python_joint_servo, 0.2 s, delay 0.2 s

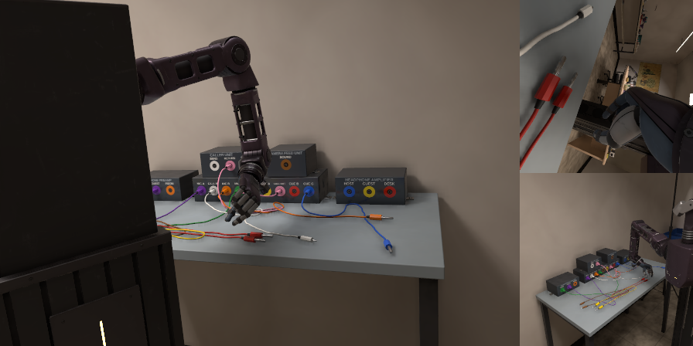R joints -13 109 -78 101 -27 66 -70, 19 -383 69, 15 77 -62, -98 19 -1, 13, tips 13 21 104, 13 57 105, 5 37 62, -8 33 56, -18 32 50. Torso joints 645. Base. Camera -783 171 363, 76 -62 -19, -64 -77 -8
arm.servo_j([-0.221, 1.904, -1.364, 1.764, -0.464, 1.146, -1.222])
arm.gripper.move(0.013)
arm.move_thumb(0.013, 0.021, 0.104)
arm.move_index(0.013, 0.057, 0.105)
arm.move_middle(0.005, 0.037, 0.062)
arm.move_ring(-0.008, 0.033, 0.056)
arm.move_little(-0.018, 0.032, 0.050)
torso.move(0.645)
base.move(0.000, 0.000, 0.000)

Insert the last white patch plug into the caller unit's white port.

arm.servo_j([-0.308, 1.926, -1.355, 1.898, -0.761, 0.978, -1.222])
arm.move_ring(-0.008, 0.033, 0.055)
arm.move_little(-0.017, 0.032, 0.050)
